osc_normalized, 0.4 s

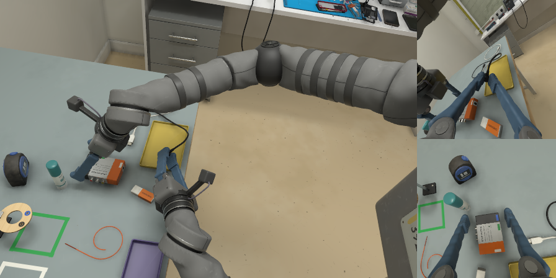R 720 -218 850, 52 2 -85, 5 -100 0, 88. L 523 -256 884, 40 -89 -24, -64 -8 -77, 9. Camera 400 174 1500, 4 -64 -77, -97 -20 11

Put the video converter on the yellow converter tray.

[-0.009, -0.008, -0.170, 0.000, 0.000, 0.000, -0.42, 0.000, 0.000, 0.000, 0.000, 0.000, 0.000, 0.99]
